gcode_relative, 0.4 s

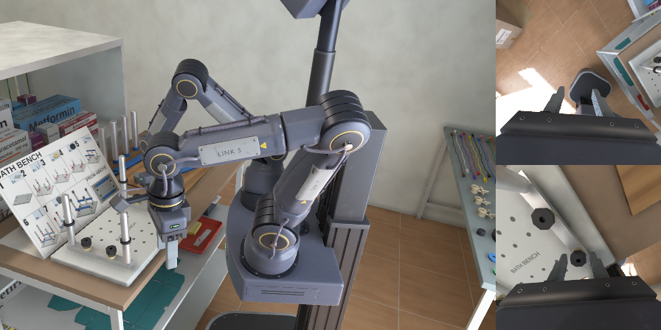R 428 -234 792, -8 9 -99, -77 -64 0, 43. L 299 348 1065, 0 0 -100, 43 -90 0, 53. Base. Camera 188 979 1618, -5 -88 -47, -100 1 8

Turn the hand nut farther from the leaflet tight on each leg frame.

T1 G91 G1 X-0.7 Y0.4 Z4.6
T2 G91 G1 X6.2 Y-3.1 Z-3.3 A0.0 B0.0 C0.0 S42.2
